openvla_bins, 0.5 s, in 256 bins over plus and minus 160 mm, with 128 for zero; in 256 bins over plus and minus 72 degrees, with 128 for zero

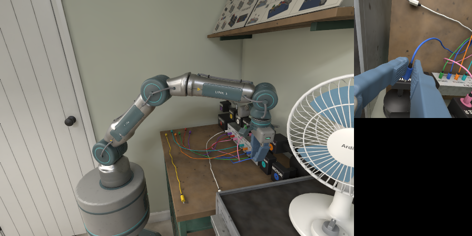R 305 147 740, 8 88 48, -7 -47 88, 11. Base. Camera 568, -7 -93 -35

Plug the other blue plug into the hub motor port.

164 193 157 127 123 126 25 128 128 128
